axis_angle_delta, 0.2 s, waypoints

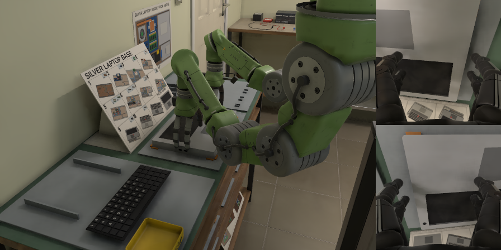R 437 -383 858, 0 10 -99, -1 99 10, 122, tips 18 -69 147, 18 69 147, -18 70 147, -18 -65 148. L 453 -163 857, 0 -11 -99, -1 99 -11, 117, tips 19 64 148, 18 -69 147, -18 -70 147, -18 65 148. Base. Camera 122 709 1392, 32 -82 -47, -94 -35 -1

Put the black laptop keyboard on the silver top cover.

right position: 0.1 -0.1 1.6; rotation: 0.38 0.92 -0.07 0.2; gripper: 12.4; thumb: 0.0 -0.1 0.0; index: 0.0 0.1 0.0; middle: 0.0 0.0 -0.1; ring: 0.0 -0.4 -0.2
left position: 0.0 0.1 1.6; rotation: 0.72 0.66 0.21 0.2; gripper: 12.3; thumb: 0.0 0.5 -0.1; index: 0.0 -0.1 0.0; middle: 0.0 0.0 0.0; ring: 0.0 0.5 -0.1
base: 0.0 0.0 0.0
